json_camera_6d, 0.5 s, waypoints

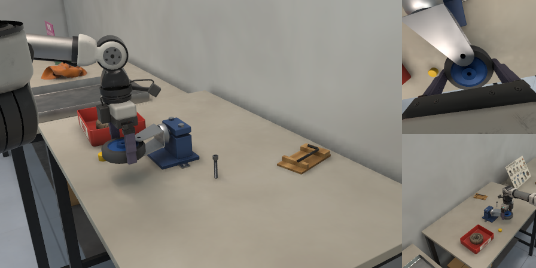R -178 35 969, 4 92 39, 48 32 -82, 100. Base. Camera 473, -4 -92 -39
{"arm": {"position": [-0.178, 0.035, 0.969], "rotation": [0.878, -0.220, 0.425, 0.477, 0.323, -0.817], "gripper": 0.100}, "base": [0.000, 0.000, 0.000]}

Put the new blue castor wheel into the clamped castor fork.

{"arm": {"position": [-0.167, 0.032, 0.975], "rotation": [0.878, -0.220, 0.426, 0.477, 0.323, -0.817], "gripper": 0.090}, "base": [0.000, 0.000, 0.000]}
